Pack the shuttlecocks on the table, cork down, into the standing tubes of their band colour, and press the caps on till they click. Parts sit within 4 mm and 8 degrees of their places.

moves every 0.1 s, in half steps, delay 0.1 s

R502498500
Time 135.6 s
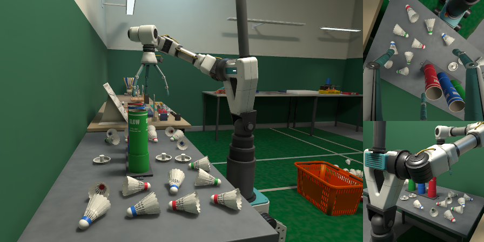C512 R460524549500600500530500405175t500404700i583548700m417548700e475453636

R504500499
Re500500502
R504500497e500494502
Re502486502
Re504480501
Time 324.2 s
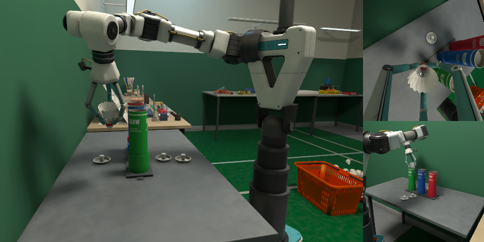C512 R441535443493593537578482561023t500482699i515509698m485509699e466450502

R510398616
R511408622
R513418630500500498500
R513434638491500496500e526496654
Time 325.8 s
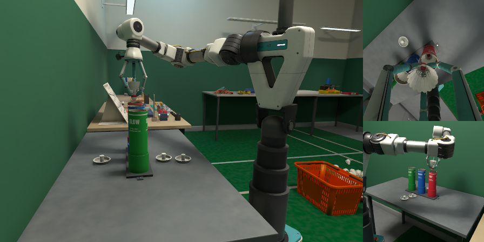C512 R447523518502599488577506563022t500481699i515508699m485509699e502476591

hold
R502506502500500500500
hold
hold
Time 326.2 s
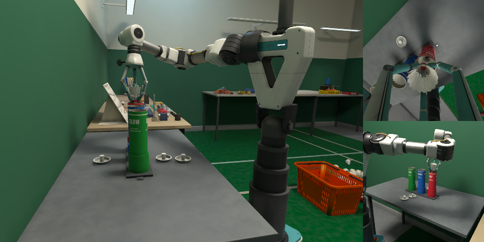C512 R447528519502599486577507563022t500481699i515509699m485509699e504478593

hold
R504500499506500501500t500502499i498498499m503499499
R506500499515500503500t500501500i499499500m501500500
R505502497521500504500t500499500i501500500m499500500
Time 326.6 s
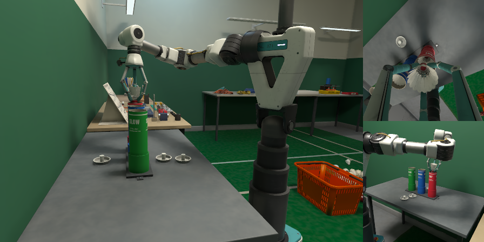C512 R447528520502599488577506563023t500481699i515509699m485509699e504477593

R504502497524500505500t500498500i501501500m499500500
R504500497517500505500t500498500i502501500m498501500
Rt500497500i502502500m498501500
R504498499504500501500t500495500i505503500m495503500
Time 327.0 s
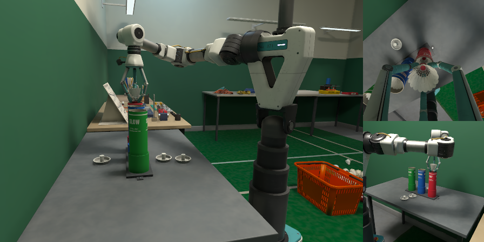C512 R447529520500600498577501564027t500479699i517509699m483510699e501474591

Rt500489500i510506500m490506500
R504496499t500486500i514508500m486508500
R502492500t500486500i514508500m486508500
R504482499t500491500
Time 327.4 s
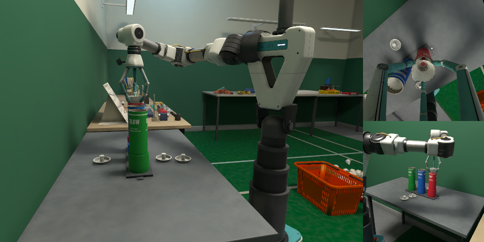C512 R447529520500600500577500564054t500466699i529517699m471517699e500474590

R499474496
R484472475
R465476450
R442488420
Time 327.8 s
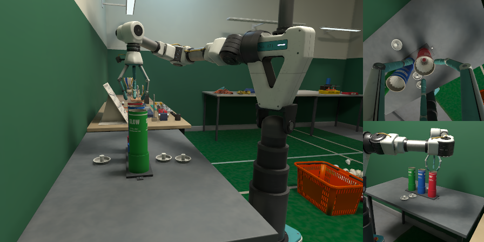C512 R446526519500600499577500564068t500459699i535520699m465520699e499473589

R426500401e424436418
R420524392e424438410
R423550394e427446405
R431578406
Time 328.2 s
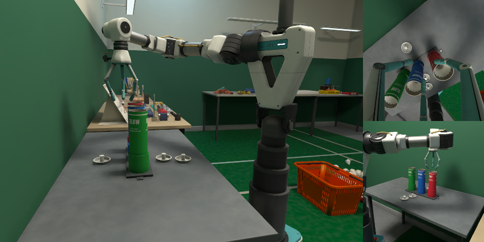C512 R435527504501600500577499564068t500459699i535520699m465520699e488464578

R440600420
R452620435
R460630445
R468638454
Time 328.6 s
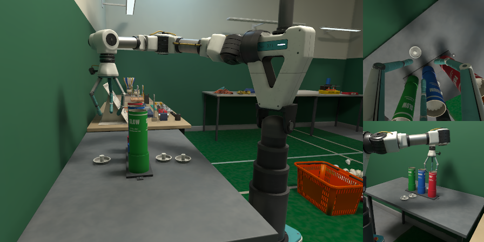C512 R425542492501600500577499564068t500459699i535520699m465520699e478460565

R471640461e464530436
R477636466
R480628472
R487612478
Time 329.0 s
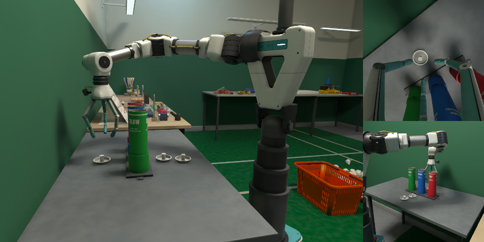C512 R420564486501600500577499564068t500459699i535520699m465520699e472464555

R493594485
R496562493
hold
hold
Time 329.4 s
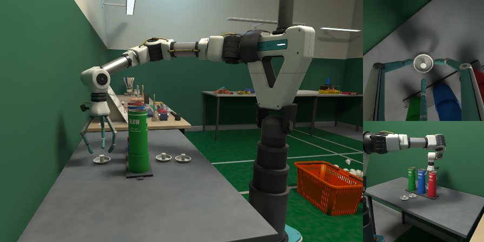C512 R418578484500600500577500564068t500459699i535520699m465520699e469469548

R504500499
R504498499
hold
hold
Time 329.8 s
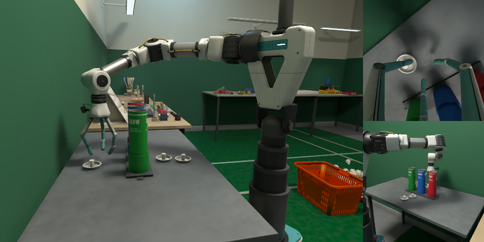C512 R418579483500600500577500564068t500459699i535520699m465520699e469470548

R499496486t500503500i498498500m502499500
R495498475t500509500i493496500m507496500
R495502475t500512500i490494500m510494500
R498508482t500512500i490494500m510494500
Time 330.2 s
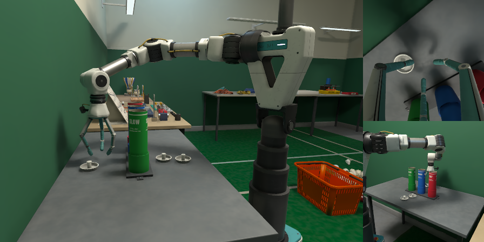C512 R418579481500600500577500564058t500465699i531518699m469518699e469470547

R501512494t500512500i490494500m510494500
R504514497t500505500i491495500m509495500
R502514500t500505500i496498500m503498500
R502516500t500501500i500501500m499500500
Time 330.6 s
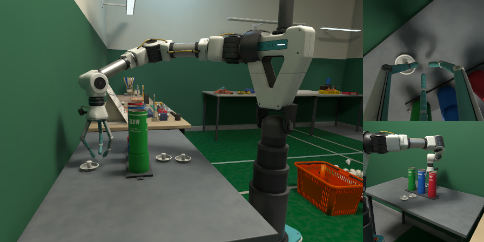C512 R417582480500600500577500564031t500478699i519511699m481511699e468471544

R502518500t500506499i496498499m504498499
R504520499t500501500i499499500m501499500
R504522499t500502500i497498500m503499500
R504524499t500504499i495497499m505497499
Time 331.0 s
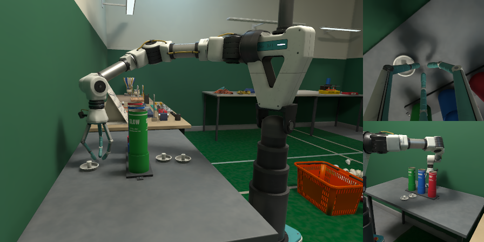C512 R417585480500600500577500564026t500481699i517510699m483510699e468472543

R502518502t500499501i500500501m500500501
Rt500498501
R502502500
Rt500499500
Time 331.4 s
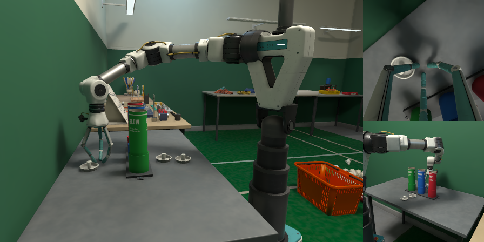C512 R417588480500600500577500564025t500481700i516509700m483510700e467474542

hold
hold
R501464496
R499434486
R488418460e493470477
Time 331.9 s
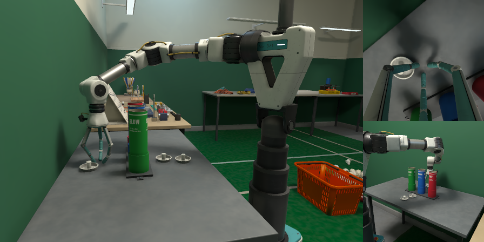C512 R417588480500600500577500564026t500480700i517510700m483510700e467474542

R480432435
R475466421
R476498425
R485512450
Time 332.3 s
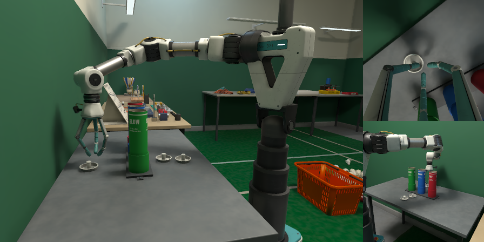C512 R414577472500600499577500564026t500480700i517510700m483510700e466470537

hold
R500504490
hold
hold
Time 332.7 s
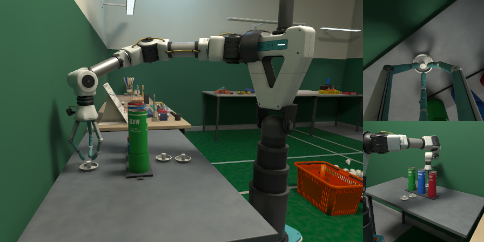C512 R412579466500600500577500564026t500480700i517510700m483510700e464471530

hold
R502514500
R502532500
R502544500
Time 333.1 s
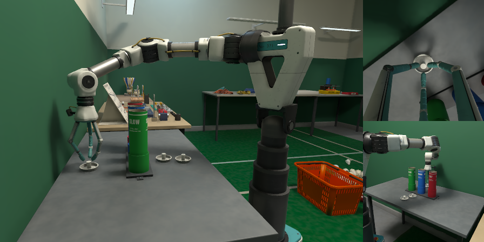C512 R412580466500600500577500564026t500480700i517510700m483510700e464472530

R502542500
R502532500
R504520499
hold
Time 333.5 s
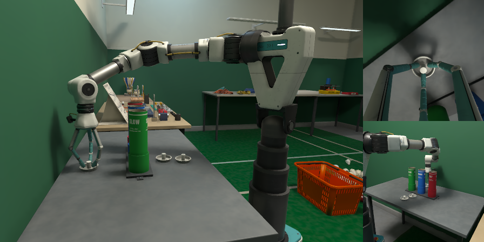C512 R412587466500600500577500564026t500480700i517510700m483510700e464475528

hold
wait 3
Rt500503500i497498500m503498500
Rt500506500i495497500m505497500
hold
